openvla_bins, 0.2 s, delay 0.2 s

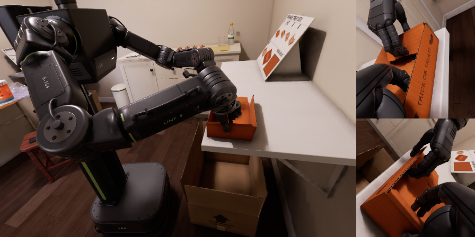R 151 26 518, 33 81 48, 29 -57 77, 33, tips 13 24 104, 20 70 105, 5 70 105, -8 34 53, -18 33 48. L 139 -37 653, 13 85 51, -36 -43 83, 51, tips 0 -8 103, 20 -72 105, 8 -72 108, -8 -34 56, -17 -33 50. Base. Camera 1169, -13 -84 -52

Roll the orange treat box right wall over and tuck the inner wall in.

128 128 128 128 128 128 57 128 128 128 128 128 128 128 128 128 128 128 128 128 128 128 146 120 120 107 128 115 157 131 128 129 128 128 128 128 128 128 128 128 128 128 128 128 128 128 128
